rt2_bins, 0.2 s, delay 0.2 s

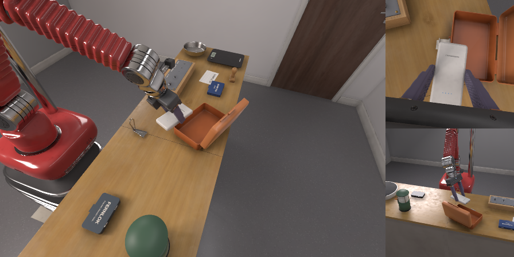R 581 198 1010, 16 37 -92, 91 -41 0, 67. Camera 780 -266 1521, -17 63 -76, 95 32 5

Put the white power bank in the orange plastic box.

0 150 146 124 128 128 130 143
